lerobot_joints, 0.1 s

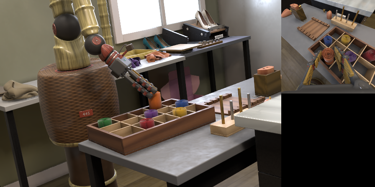R joints -9 -16 76 94 94 35 40, 481 233 130, 30 63 -72, 90 -44 -1, 50. Torso joints 280. Camera 2051 -202 498, -95 24 -23, 27 95 -14
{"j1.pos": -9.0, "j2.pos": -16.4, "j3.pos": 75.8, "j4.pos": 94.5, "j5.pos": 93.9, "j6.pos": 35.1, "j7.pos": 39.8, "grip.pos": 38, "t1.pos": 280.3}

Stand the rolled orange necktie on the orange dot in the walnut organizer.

{"j1.pos": -9.0, "j2.pos": -15.1, "j3.pos": 79.1, "j4.pos": 91.6, "j5.pos": 96.7, "j6.pos": 35.3, "j7.pos": 36.5, "grip.pos": 35, "t1.pos": 280.3}
